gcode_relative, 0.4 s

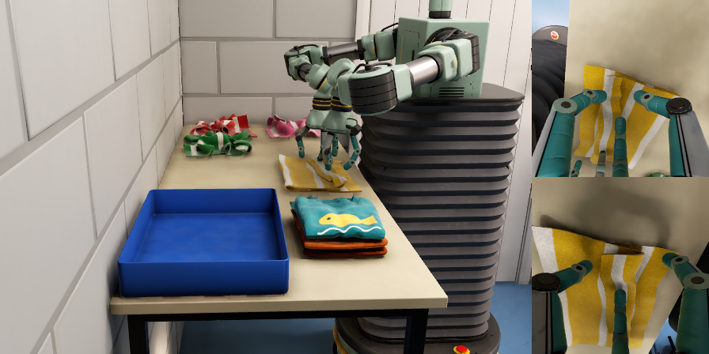R 353 -31 37, 3 1 -100, -92 39 -3, 80, tips 0 -52 147, 63 36 147, -17 10 144. L 338 179 75, 7 1 -100, 67 74 5, 46, tips 0 31 147, 27 -15 147, -27 -16 147. Base. Camera 600 1597 506, -5 -95 -31, -100 5 1

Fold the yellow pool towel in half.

T1 G91 G1 X0.0 Y0.0 Z0.0 A0.0 B0.0 C0.0 S72.7
T1 M100 (middle) 18.6 -11.0 -14.2
T2 G91 G1 X0.0 Y0.0 Z0.0 A0.0 B0.0 C0.0 S45.5
